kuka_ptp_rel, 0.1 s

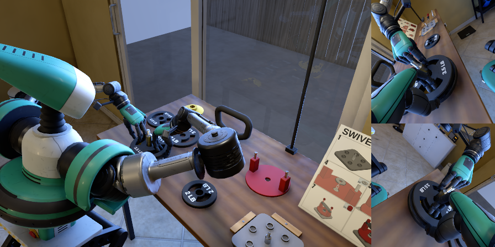R joints -36 123 46 121 137 -42 -54, 429 -102 64, -1 6 -100, 4 100 6, 22, tips 15 29 124, 23 66 125, 6 66 125, -10 43 56, -22 41 51. L joints 95 53 -79 118 105 -60 -32, 434 42 62, 1 -5 -100, 2 100 -5, 21, tips 14 -34 124, 24 -70 125, 5 -71 125, -11 -43 56, -22 -42 51. Torso joints 147. Base. Camera -254 -705 803, 67 48 -56, 57 -82 -3

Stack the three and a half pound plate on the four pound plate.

R: PTP_REL {A1 0.10, A2 -0.11, A3 -0.04, A4 0.07, A5 -0.03, A6 -0.07, A7 0.02}
R: GRIP(24.0)
R: SET_ring({ring_x 0.1, ring_y -1.1, ring_z 3.0})
R: SET_little({little_x -0.2, little_y -0.5, little_z 1.5})
L: GRIP(26.4)
L: SET_thumb({thumb_x 0.5, thumb_y 2.7, thumb_z -0.1})
L: SET_index({index_x 0.0, index_y 1.8, index_z -0.1})
L: SET_middle({middle_x 1.0, middle_y 1.4, middle_z -0.1})
L: SET_ring({ring_x 0.0, ring_y 1.0, ring_z 2.6})
L: SET_little({little_x 0.0, little_y 1.6, little_z 2.2})
